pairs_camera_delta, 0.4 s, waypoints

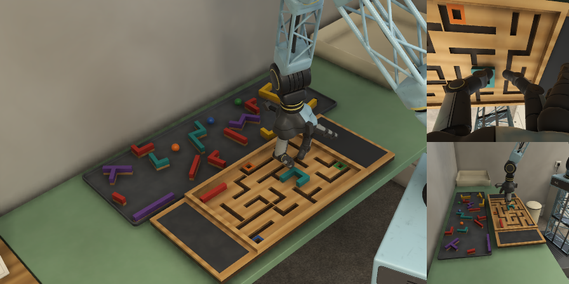R 224 41 1790, 13 74 66, 74 -51 43, 19, tips 0 -22 176, 30 124 157, 0 20 178, -30 124 158. Base. Camera 1231, -7 -79 -61

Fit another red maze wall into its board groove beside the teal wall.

position x=-44 y=-84 z=+114 rotation rx=-0.3 ry=+0.6 rz=+0.1 grip=+1 thumb thumb_x=+0 thumb_y=+0 thumb_z=+0 index index_x=+0 index_y=+0 index_z=+0 middle middle_x=+0 middle_y=+1 middle_z=+0 ring ring_x=+0 ring_y=+1 ring_z=+0 | base forward=+0 left=+0 turn_left=+0.0
